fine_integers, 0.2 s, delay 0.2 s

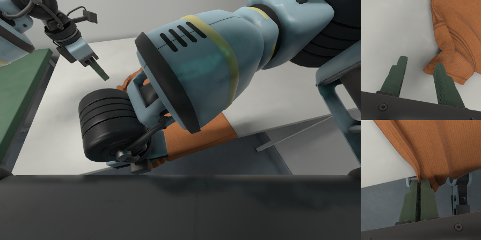R 288 85 822, 0 0 -100, 23 -97 0, 3. L 576 280 878, 9 -11 -99, -73 -69 0, 39. Base. Head 0 60. Camera 217 0 1169, 50 0 -87, 0 -100 0
28848,8480,82197,-31176,-3565,-21,272,57581,28048,87797,28234,-12195,1969,3914,0,0,0,-1,10516

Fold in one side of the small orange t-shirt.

28837,8487,82191,-31177,-3582,-18,266,55193,27895,85363,26329,-15258,1723,3514,-2,3,0,0,10513
